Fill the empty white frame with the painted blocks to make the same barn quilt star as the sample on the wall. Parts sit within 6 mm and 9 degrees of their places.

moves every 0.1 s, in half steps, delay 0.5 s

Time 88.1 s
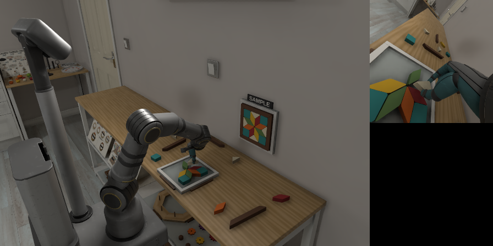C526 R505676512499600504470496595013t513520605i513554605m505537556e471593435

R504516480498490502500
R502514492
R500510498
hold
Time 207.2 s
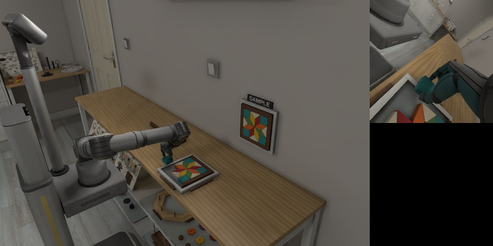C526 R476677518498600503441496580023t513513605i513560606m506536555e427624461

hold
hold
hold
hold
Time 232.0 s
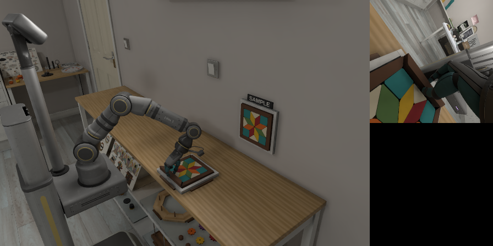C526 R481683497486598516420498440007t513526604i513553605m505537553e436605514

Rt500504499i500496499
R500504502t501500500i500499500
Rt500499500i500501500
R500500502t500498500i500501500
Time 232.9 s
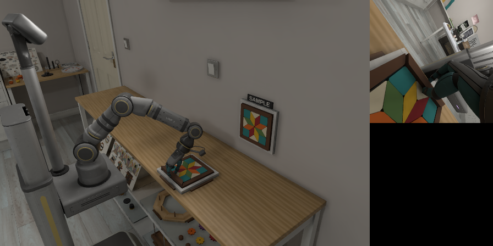C526 R483683498486598516420498440008t513526604i513555606m505537553e437606514

R500488500m500500505
Rm500500504
Rm500500502
Rm500500502
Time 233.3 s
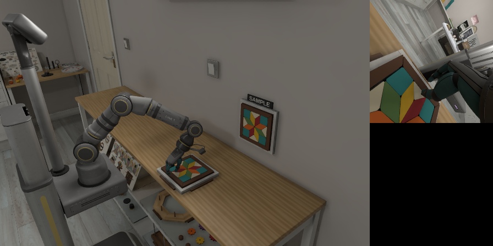C526 R482680498486598516420498440015t513520604i513559605m505537554e436606514

hold
hold
R490492504t500494500i500505500m500500501
R474482509t500488500i500511500
R450470519t500486500i500513500
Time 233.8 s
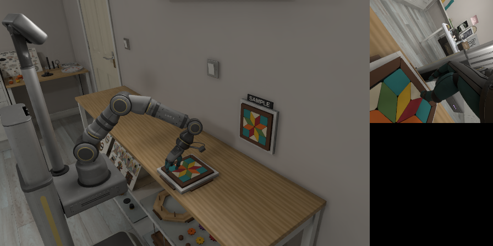C526 R482678498486598516420498440019t513518604i513562605m505537561e435605514

R427462526
R405458534
R391458537
R385464541
R389472541
R401482540
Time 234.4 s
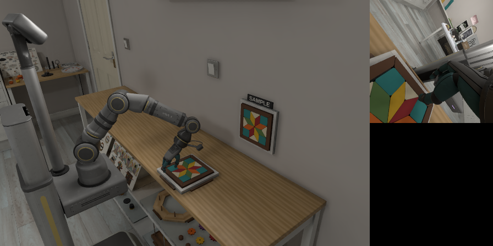C526 R479676499486598516420498440033t513508604i513571606m505537562e432602514

R413490534
R427496526
R442500517
R464500509
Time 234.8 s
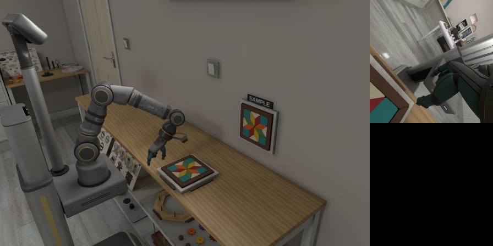C526 R462669505487598516420499440041t513503604i513575605m505537562e416592513

hold
R496500500
hold
hold
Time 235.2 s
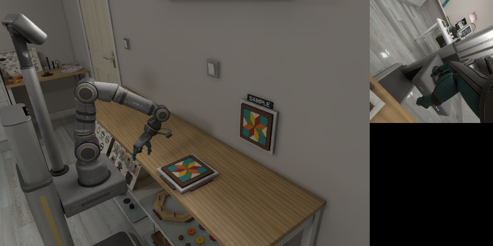C526 R446667511487598516420499440041t513503604i513575605m505537562e402588510

hold
hold
hold
hold
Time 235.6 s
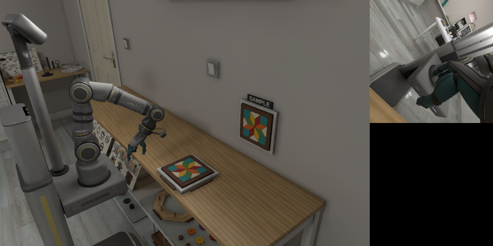C526 R442667512486598516420498440041t513503604i513575605m505537562e399587509

hold
hold
hold
hold
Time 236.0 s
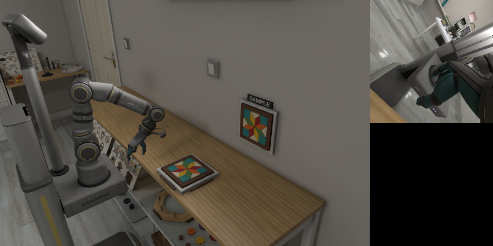C526 R442667512486598516420498440041t513503604i513575605m505537562e399587509

hold
hold
hold
hold
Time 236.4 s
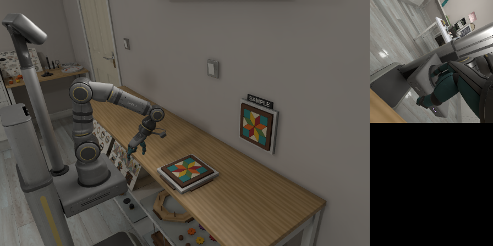C526 R442667512486598516420498440041t513503604i513575605m505537562e399587509

done
